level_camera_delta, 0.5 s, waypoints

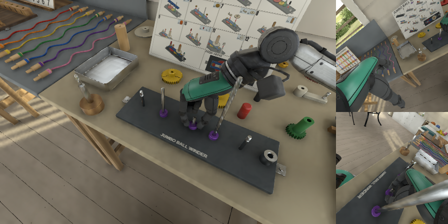R 61 323 217, -5 98 -19, -97 0 24, 8, tips 16 29 125, 16 60 126, 7 44 68, -10 42 60, -21 41 54. L -448 50 204, 9 100 -4, -44 1 -90, 96, tips 15 12 123, 21 -106 124, 4 -106 125, -13 -107 122, -28 -104 102. Base. Head 0 34. Camera 355, 0 79 61, 100 0 0

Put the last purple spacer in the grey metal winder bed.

R500505500500500500492t500502500i500499499m500500500r500500500l500500500 L500500500 B500500500
